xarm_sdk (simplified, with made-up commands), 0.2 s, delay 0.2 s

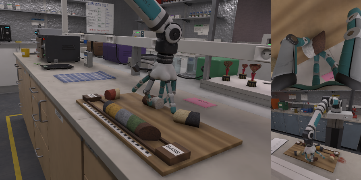R 739 -140 36, 1 11 -99, 100 -8 0, 36, tips 0 -41 146, 108 -35 133, 9 16 145, -9 16 145, -109 -35 133. Camera 138 -648 275, 66 70 -25, 73 -68 4
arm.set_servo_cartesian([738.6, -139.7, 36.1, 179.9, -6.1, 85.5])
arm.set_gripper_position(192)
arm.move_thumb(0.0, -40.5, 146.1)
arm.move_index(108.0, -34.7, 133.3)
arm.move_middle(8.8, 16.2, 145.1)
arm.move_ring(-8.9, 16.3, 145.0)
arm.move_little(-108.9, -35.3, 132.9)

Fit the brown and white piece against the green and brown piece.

arm.set_servo_cartesian([728.4, -148.8, 71.3, 179.9, -6.1, 85.0])
arm.set_gripper_position(107)
arm.move_thumb(0.0, -16.7, 136.2)
arm.move_index(98.7, -31.7, 140.0)
arm.move_middle(3.0, -0.3, 135.8)
arm.move_ring(-2.2, -1.1, 135.8)
arm.move_little(-100.7, -32.8, 139.7)
